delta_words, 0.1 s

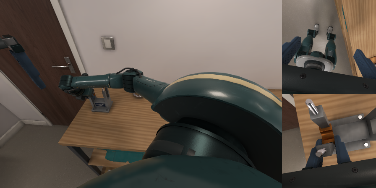R -320 466 499, 5 87 49, 100 -1 -8, 24. L -242 126 130, 0 100 0, 58 0 81, 110. Base. Head -54 41. Camera 571, 0 66 75, 100 0 0

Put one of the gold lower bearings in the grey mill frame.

R right 1 down 2 tipaway 0 close 15 L right 0 B500500500
